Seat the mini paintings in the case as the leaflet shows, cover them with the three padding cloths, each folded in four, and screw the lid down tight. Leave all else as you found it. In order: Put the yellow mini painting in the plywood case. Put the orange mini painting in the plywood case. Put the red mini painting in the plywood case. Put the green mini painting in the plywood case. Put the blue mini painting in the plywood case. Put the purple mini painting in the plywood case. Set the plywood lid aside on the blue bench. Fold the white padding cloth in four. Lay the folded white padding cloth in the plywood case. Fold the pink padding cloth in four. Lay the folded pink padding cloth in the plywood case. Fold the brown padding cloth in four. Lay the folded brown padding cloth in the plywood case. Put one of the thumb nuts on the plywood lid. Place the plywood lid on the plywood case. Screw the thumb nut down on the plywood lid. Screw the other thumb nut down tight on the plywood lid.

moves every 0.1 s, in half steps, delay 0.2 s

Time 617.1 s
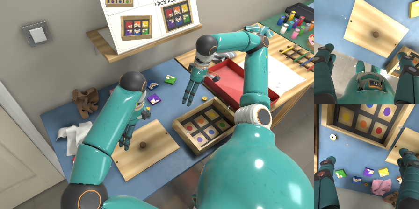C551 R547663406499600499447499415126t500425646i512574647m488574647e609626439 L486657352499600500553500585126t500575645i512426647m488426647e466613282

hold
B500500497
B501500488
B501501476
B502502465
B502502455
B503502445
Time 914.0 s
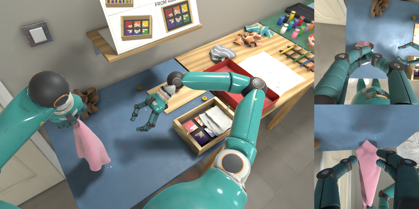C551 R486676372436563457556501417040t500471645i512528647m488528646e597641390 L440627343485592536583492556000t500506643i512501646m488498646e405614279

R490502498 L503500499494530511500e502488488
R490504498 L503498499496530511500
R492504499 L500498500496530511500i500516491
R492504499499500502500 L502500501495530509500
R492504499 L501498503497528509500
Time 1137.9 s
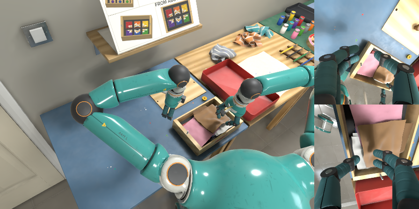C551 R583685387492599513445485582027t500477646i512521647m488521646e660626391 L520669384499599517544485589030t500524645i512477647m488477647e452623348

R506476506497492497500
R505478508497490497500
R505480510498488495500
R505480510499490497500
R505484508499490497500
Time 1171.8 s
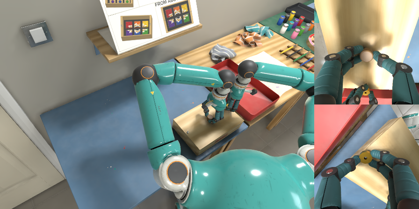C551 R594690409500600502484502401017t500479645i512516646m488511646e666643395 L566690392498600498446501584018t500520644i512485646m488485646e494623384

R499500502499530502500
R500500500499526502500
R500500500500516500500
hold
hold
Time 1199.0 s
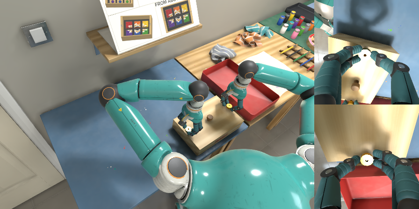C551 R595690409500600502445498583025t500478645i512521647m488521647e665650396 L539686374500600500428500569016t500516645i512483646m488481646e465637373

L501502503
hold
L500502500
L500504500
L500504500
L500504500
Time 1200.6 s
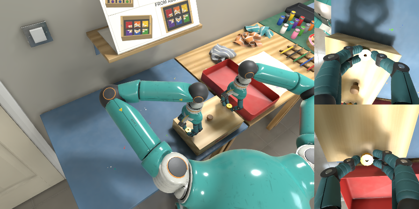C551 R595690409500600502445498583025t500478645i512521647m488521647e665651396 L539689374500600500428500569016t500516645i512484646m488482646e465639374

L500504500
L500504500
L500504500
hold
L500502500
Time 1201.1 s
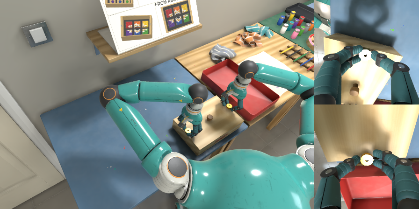C551 R595690409500600502445498583025t500478645i512521647m488521647e665650396 L539690374500600500428500569016t500516645i512484646m488482646e465640374

L500504500i500508497
hold
L500500500
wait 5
Rt500504501i500494500m500494500
hold
Rt500505500m500494500
Rt500499499i500494499m500499499
Rt500504499i500498500m500497499
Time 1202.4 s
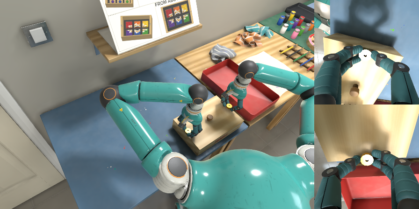C551 R595690409500600502445498583021t500480646i512517647m488518647e665650396 L539690374500600500428500569016t500517645i512484646m488482645e465640374

Rt500507498i500496499m500494498
Rt500510497i500495498m500492498
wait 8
R500500500500506500500
R500500500500518500500
R500500500500526500500
R500500500500530500500
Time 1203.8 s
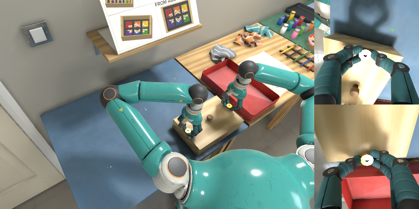C551 R595690409500600502446498584018t500481646i512515647m488517647e665650396 L539690374500600500428500569016t500517645i512484646m488482645e465640374

R500500500499532502500
R500500500499530502500
R500500500500530500500
R500500500500530500500
R500500500500530500500
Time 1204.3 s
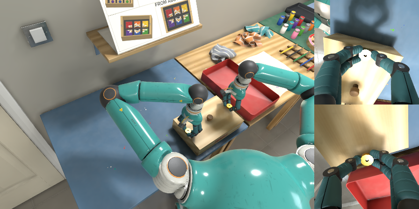C551 R595690409500600502471498596018t500481646i512515647m488517647e665650396 L539690374500600500428500569016t500517645i512484646m488482645e465640374

R500500500500530500500
R500500500500530500500
R503500499499530502500
R503500499499530502500
R500500500500530500500
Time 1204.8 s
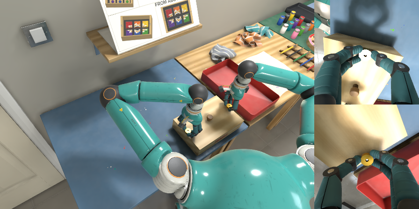C551 R595690409501600502500498600018t500481646i512515647m488517647e665650396 L539690374500600500428500569016t500517645i512484646m488482645e465640374

R500500500500530500500
R500500500500530500500
R500500500500530500500
R500500500500530500500
R501500498499524502500
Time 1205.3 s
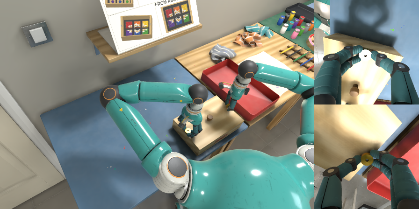C551 R595690409500600502529498596018t500481646i512515647m488517647e665649396 L539690374500600500428500569016t500517645i512484646m488482645e465640374

R501500498499512502500
hold
hold
R500500500500510500500
R500500500500536500500
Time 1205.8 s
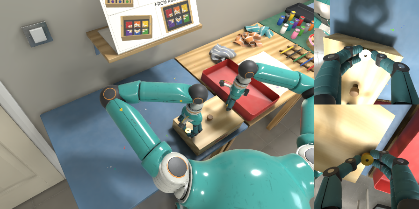C551 R595690409500600502545498589018t500481646i512515647m488517647e665649396 L539690374500600500428500569016t500516645i512484646m488482645e465640374

R500500500500554500500
R500500500499560502500
R501500498499560502500
R500500500500560500500
R500500500500548500500
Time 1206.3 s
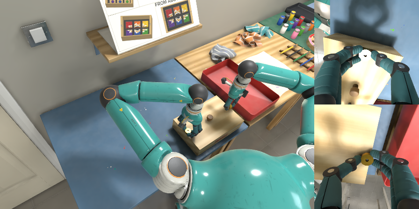C551 R595690409500600502573498568018t500481646i512515647m488517647e665648396 L539690374500600500428500569016t500516645i512484646m488482645e465640374

R500500500500524500500
hold
hold
Rt500506498i500496499m500494498
Rt500502499i500499499m500498499
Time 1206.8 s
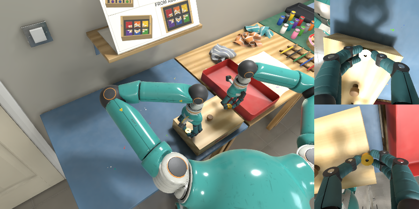C551 R595690409501600502592498540018t500481646i512515647m488517647e665647396 L539690374500600500428500569016t500516645i512484646m488482645e465640374

Rt500499500i500501500m500501500
Rt500498500i500502500m500502500
Rt500497500i500503500m500503500
Ri500503500
Rt500499500
Rt500501500i500502500
Lt500489496i500507498m500506499
Rm500500499
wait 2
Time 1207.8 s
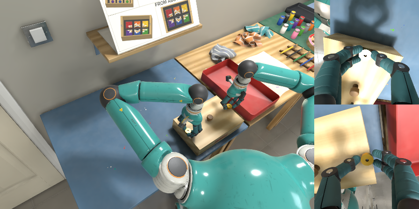C551 R595690409501600502591499540024t500479646i512520647m488521647e665648396 L539690374500600500428500569016t500516645i512484646m488481646e465640374

R500500500500490500500
R500500500500464500500
R500500500501446498500m500499500
R503500499501440498500
R503500499500440500500
R502500501500440500500 L500500500
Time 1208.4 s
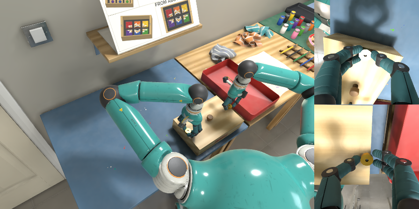C551 R595690409501600502576498565024t500479646i512520647m488520647e665648396 L539690374500600500428500569016t500516645i512484646m488481646e465640374

R500500500499440497500
R500500500499440497500
R500500500501440498500
R500500500500440500500t500500499
R500500500500440500500
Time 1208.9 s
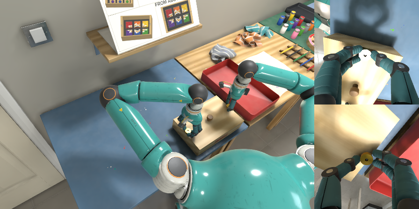C551 R595690409501600502528498596024t500478646i512520647m488520647e665650396 L539690374500600500428500569016t500516645i512484646m488481646e465640374

R502500501501440498500t500501499
R500500500501438498500
R500500500500438500500
R500500500500440500500
R500500500501440498500t500500501
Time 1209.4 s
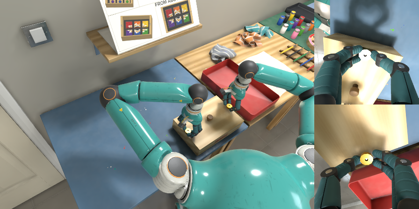C551 R595690409501600503470497595024t500479645i512520647m488520647e665652396 L539690374500600500428500569016t500516645i512484646m488481646e465640374

R500500500501440498500
R500500500499440497500
R500502500499440497500t500501500
R498500499500440500500
R500500500500440500500
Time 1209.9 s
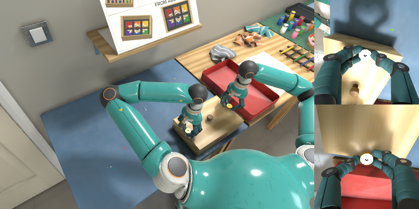C551 R595690409501600503423499563024t500478646i512520647m488520647e664654397 L539690374500600500428500569016t500516645i512484646m488481646e465640374

R500500500501440498500
R500500500501440498500
R501500498500440500500
R500500500500438500500t500501499 Lt500490496m500508497
R500500500501440498500
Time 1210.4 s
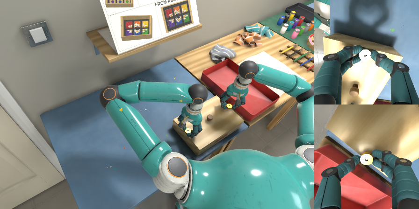C551 R595690409500600503401500511025t500478646i512520647m488520647e664656397 L539690374500600500428500569016t500516645i512484646m488481646e465640374

R500500500501440498500
R500500500500450500500
R498500499500476500500 Lt500492497i500507498m500506499
Lt500493498i500505499m500504499
R499500502
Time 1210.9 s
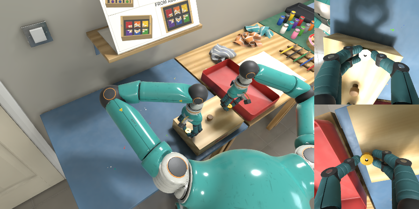C551 R595690409499600503408501460024t500479645i512520647m488520647e664658397 L539690374500600500428500569016t500516645i512484646m488482646e465640374

Li500506498
hold
hold
Rt500501501
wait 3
Rt500502499i500494500m500495500 Lt500492497m500506498
hold
Ri500494500m500495500 Lt500491497
Rm500499500
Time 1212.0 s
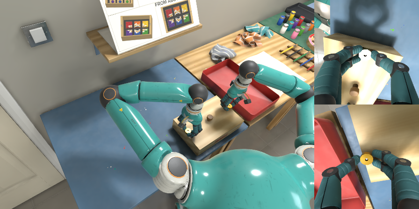C551 R595690409500600503408501460022t500479646i512518647m488518647e664658397 L539690374500600500428500569017t500516646i512484646m488481646e465640374

Rt500505499i500497499m500498499
Rt500508497i500495497m500495498
hold
Rt500508497i500494498
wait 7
R500500500500514500500
R500500500500544500500
R500500500500568500500
R500500500499578502500
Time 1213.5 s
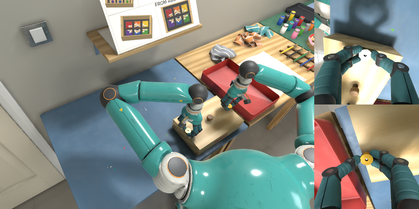C551 R595690409500600503407501464018t500480645i512515647m488516646e664658397 L539690374500600500428500569017t500516646i512484646m488481646e465640374

R500500500499578502500
R500500500499578502500
R500500500500578500500
R500500500500578500500
R500500500499578502500
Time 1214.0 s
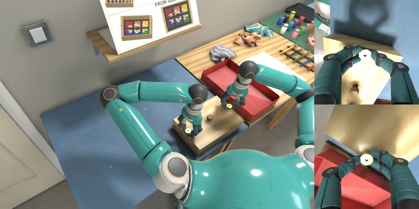C551 R595690409500600503406499534018t500480645i512514647m488516646e664657397 L539690374500600500428500569017t500516646i512484646m488481646e465640374

R500500500500472500500
hold
hold
hold
hold
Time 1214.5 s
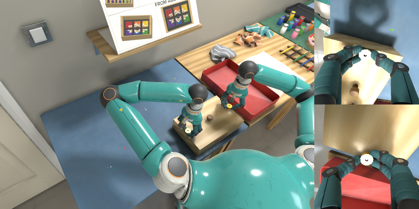C551 R595690409501600503413499550018t500480645i512515647m488516646e664657397 L539690374500600500428500569017t500516646i512484646m488481646e465640374

Rt500504499i500497499m500497499
Rt500501500i500499500m500499500
Rt500499500i500501500m500501500
Rt500498500i500502500m500503500
Ri500502500
hold
hold
Rt500501500i500503500m500501500
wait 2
R500500500500488500500
R500500500500464500500
R500500500500446500500
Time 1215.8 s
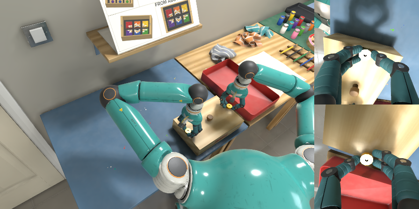C551 R595690409501600503413499548024t500479646i512520647m488520647e663657397 L539690374500600500428500569017t500516646i512484646m488481646e465640374

R500500500501440498500
R500500500501440498500
R500500500501440498500
R500500500500450500500
R500500500498476499500
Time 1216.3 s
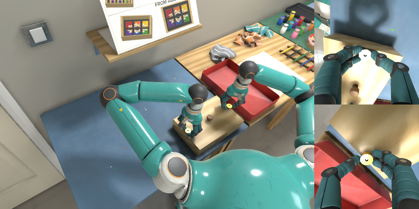C551 R595690409500600503400500499024t500479646i512520647m488520647e663658397 L539690374500600500428500569017t500516646i512484646m488481646e465640374

hold
R498500499500500500500
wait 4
Ri500494500m500495500
hold
Ri500494500m500495500
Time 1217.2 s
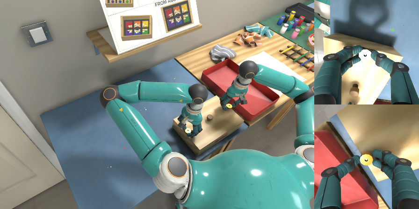C551 R595690409500600503402500482024t500479646i512520647m488520647e663659397 L539690374500600500428500569017t500516646i512484646m488481646e465640374

Ri500494500m500498500
Ri500498499
Rt500505499i500496498m500497499
Rt500507498i500495497m500495498
Rt500505498i500496498m500496498
Rt500505499
Ri500496499m500496499
Rt500505499
hold
Rt500505498i500495498
hold
hold
Rt500506498
hold
Rm500495498
Ri500495498
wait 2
R500500500500504500500
R500500500500512500500t500507498i500494498
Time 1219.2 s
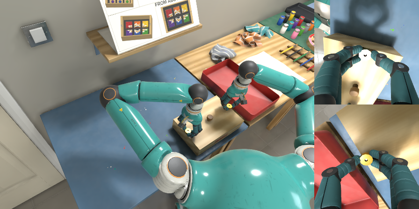C551 R595690409500600503402500482018t500480645i512514647m488515646e663659397 L539690374500600500428500569017t500516646i512484646m488481646e465640374

R500500500500518500500
R500500500500520500500
R500500500500522500500
R500500500500522500500
R500500500500522500500
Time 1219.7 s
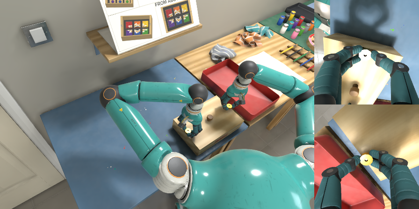C551 R595690409500600503400500494017t500480645i512514647m488515646e663659397 L539690374500600500428500569017t500516646i512484646m488481646e465640374

R500500500500520500500
R500500500500520500500
R500500500500522500500
R500500500499522502500
R500500500499520502500
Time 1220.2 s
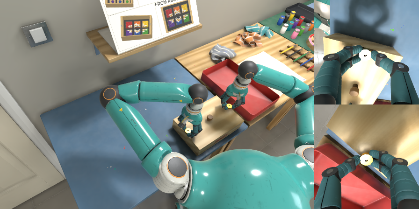C551 R595690409501600503401500515017t500480645i512514647m488515646e663658397 L539690374500600500428500569017t500516646i512484646m488481646e465640374

R500500500500520500500
R500500500500522500500
R500500500500522500500
R500500500500520500500
R500500500500520500500
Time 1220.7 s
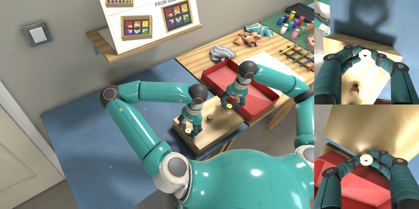C551 R595690409501600503406500535017t500480645i512513647m488515646e663658397 L539690374500600500428500569017t500516646i512484646m488481646e465640374

R500500500500522500500
R500500500500522500500
R500500500502522501500
R500500500502520501500
R500500500499520502500
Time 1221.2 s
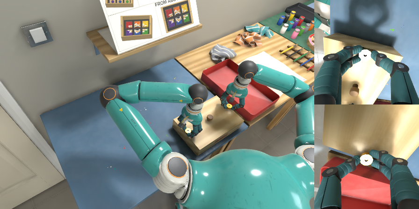C551 R595690409501600503415499553017t500480645i512514647m488515646e663658397 L539690374500600500428500569017t500516646i512484646m488481646e465640374

R500500500499522502500
R500500500500522500500
R500500500500516500500
R500500500500508500500
hold
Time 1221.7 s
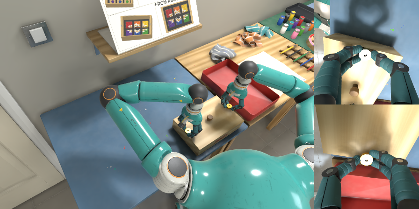C551 R595691409501600503428498569017t500480645i512514647m488515646e663658397 L539690374500600500428500569017t500516646i512484646m488481646e465640374

hold
R500500500500512500500
R500500500500540500500
R500500500499560502500
R500500500499566502500
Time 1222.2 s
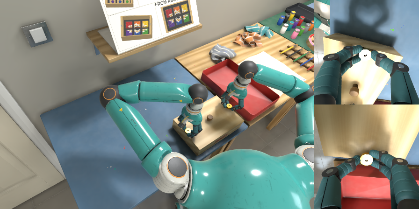C551 R595691409501600503433498574017t500480645i512514647m488515646e663657397 L539690374500600500428500569017t500516646i512484646m488481646e465640374

R500500500499568502500
R500500500500568500500
R500500500500566500500
R500500500501566503500
R502500501501568503500
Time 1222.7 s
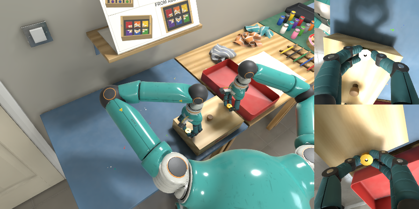C551 R595691409501600502488498599017t500480645i512514647m488515646e663657397 L539690374500600500428500569017t500516646i512484646m488481646e465640374

R502500501499568502500
R500500500500568500500
R500500500500568500500
R500500500499566502500
R500500500499566502500
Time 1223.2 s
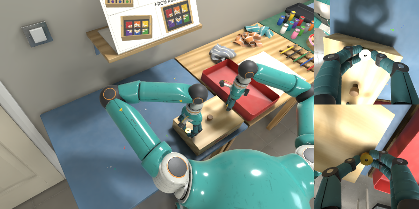C551 R595691409501600502550498586017t500480645i512514647m488515646e664656397 L539690374500600500428500569017t500516646i512484646m488481646e465640374

R500500500500568500500
R500500500500554500500
R500500500500526500500
R500500500500508500500
hold
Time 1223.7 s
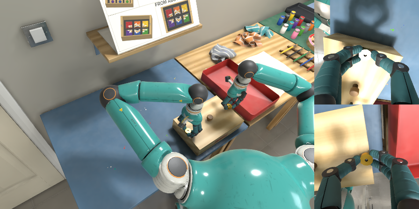C551 R595691409501600501590499543017t500480645i512514647m488515646e664655397 L539690374500600500428500569017t500516646i512484646m488481646e465640374

hold
Rt500504499i500497499m500497499
Rt500501500i500499500m500499500
Rt500499500i500501500m500501500
Rt500497500i500503500m500503500
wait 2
Rt500501500i500502500m500502500
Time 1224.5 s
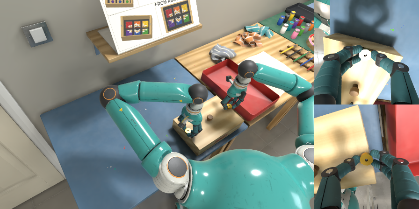C551 R595691409501600501592499540022t500478646i512516647m488517646e664655397 L539690374500600500428500569017t500516646i512484646m488481646e465640374

Rt500502500i500504500m500502500
Ri500503500
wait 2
R500500500500488500500
R500500500500464500500
R500500500501446498500
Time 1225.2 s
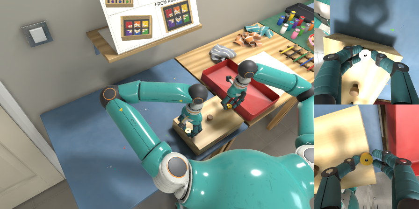C551 R595691409501600501592499540024t500479646i512520647m488520646e664655397 L539690374500600500428500569017t500516646i512484646m488481646e465640374

R500500500501440498500
R501500498498440499500
R501500498498440499500t500501499
R500500500501440498500
R500500500501440498500
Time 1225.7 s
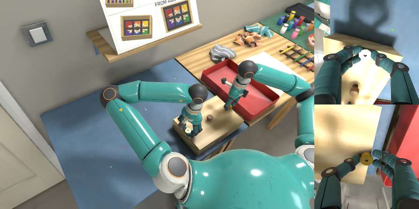C551 R595690409501600502564498577025t500478646i512520647m488520646e663656397 L539690374500600500428500569017t500516646i512484646m488481646e465640374

R500500500500440500500
R500500500500440500500
R500500500501440498500t500500501
R502500501501440498500
R502500501500440500500
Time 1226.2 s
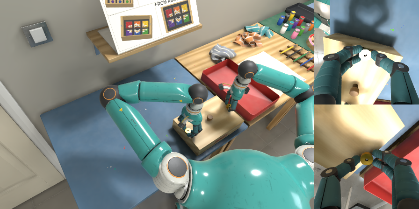C551 R595690409501600502511498599024t500479645i512520647m488520646e663658397 L539690374500600500428500569017t500516646i512484646m488481646e465640374

R500502500500440500500
R498500499501440498500
R498500499501438498500
R499500502501438498500
R500500500499440497500t500500499
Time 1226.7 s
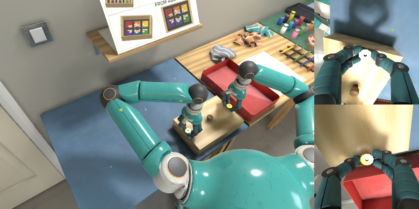C551 R595691409501600503455498589024t500479646i512520647m488520646e663659398 L539690374500600500428500569017t500516646i512484646m488481646e465640374

R500500500498440499500
R500500500500440500500
R502500501500440500500
R500500500501440498500
R499500502501440498500
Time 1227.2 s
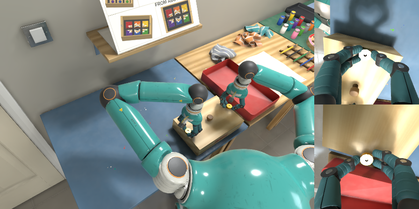C551 R595691409501600503413499549024t500479645i512520647m488520646e662660398 L539690374500600500428500569017t500516646i512484646m488481646e465640374

R500500500500440500500
R500502500500440500500
R498500499501440498500
R498500499501440498500
R500500500500450500500
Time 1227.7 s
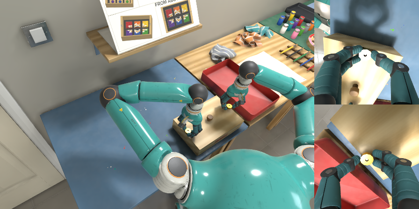C551 R595691409500600503400500494024t500478645i512520647m488520646e662662398 L539690374500600500428500569017t500516646i512484646m488481646e465640374

R500500500500476500500
R500500500500494500500
hold
hold
hold
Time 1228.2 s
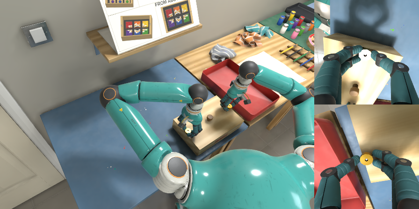C551 R595691409500600503408501460024t500478645i512520647m488520646e662662398 L539690374500600500428500569017t500516646i512484646m488481646e465640374

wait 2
Rt500504500i500494500m500495500
hold
Rt500499500
Ri500499500m500495500
Rt500503499i500497499m500498499
Rt500508498i500494498m500496498
Rt500506498i500496498m500498498
Rt500505499m500498499
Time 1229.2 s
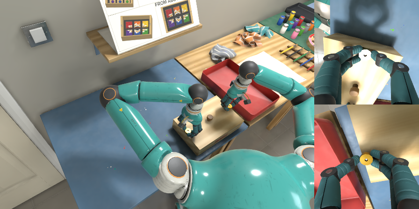C551 R595691409499600503408501460019t500479645i512515647m488515647e662662398 L539690374500600500428500569017t500516646i512484646m488481646e465640374

hold
hold
Ri500496499
hold
hold
Rm500497499
Rt500505498
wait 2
R500500500500516500500
R500500500500546500500
R500500500500568500500
R498500499499578502500
R498500499499578502500
